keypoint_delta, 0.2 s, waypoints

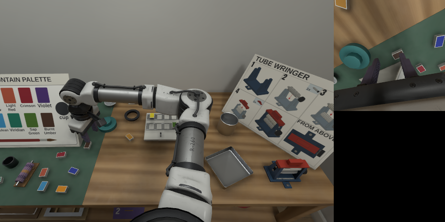R -305 534 404, -12 99 4, -26 1 -96, 46. Base. Head 0 45. Camera 600, 0 71 71, 100 0 0

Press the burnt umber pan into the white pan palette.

R480507490483500497510500492 B500500500
